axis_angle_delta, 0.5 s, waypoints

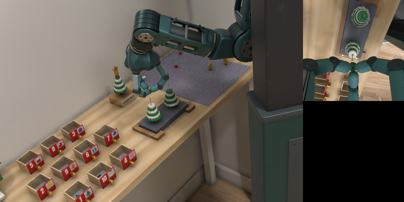R 141 342 980, 0 0 -100, -91 -42 0, 10, tips 0 -15 136, 12 7 137, -10 6 137. Base. Camera -827 353 1592, 83 -1 -55, -13 -98 -17

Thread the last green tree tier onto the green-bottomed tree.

position: 0.1 0.1 -1.0; rotation: -0.24 0.97 -0.01 0.2; gripper: 0.0; thumb: 0.0 0.2 -0.1; index: -0.3 -0.2 -0.2; middle: 0.2 -0.2 -0.2
base: 0.0 0.0 0.0
